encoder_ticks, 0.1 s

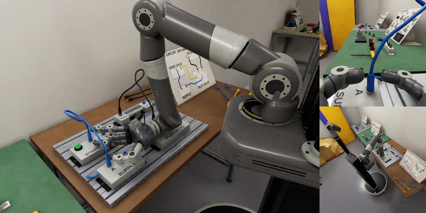R joints 0 62 -8 129 72 120 -138, 505 197 103, 45 89 -7, 89 -45 0, 26, tips 0 -26 158, 30 123 158, 0 23 160, -30 120 162. Torso joints 780. Base. Camera 137 617 590, 34 -80 -50, -92 -39 -1
2044,2754,1958,3520,2867,3409,478,26,0,-26,158,30,123,158,0,23,160,-30,120,162,780,0,0,2048

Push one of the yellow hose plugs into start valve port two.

2057,2744,1953,3530,2849,3410,475,25,0,-26,158,30,126,157,0,24,160,-30,123,158,780,0,0,2048
